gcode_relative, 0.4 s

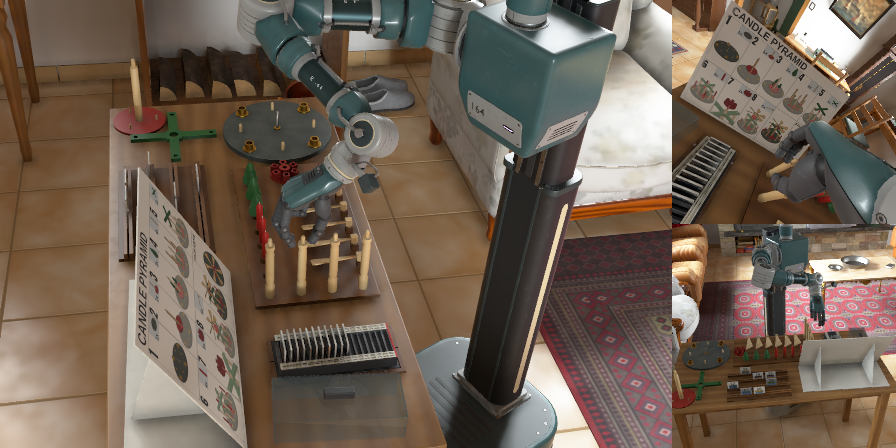R 464 -54 191, 6 2 -100, 88 -48 4, 21, tips 15 29 124, 24 64 125, 7 65 125, -10 41 66, -21 39 60. Base. Camera 1134 878 1155, -48 -61 -63, -81 59 5

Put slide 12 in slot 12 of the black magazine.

G91 G1 X8.1 Y-115.8 Z4.4 A-0.8 B-0.1 C0.1 S21.5
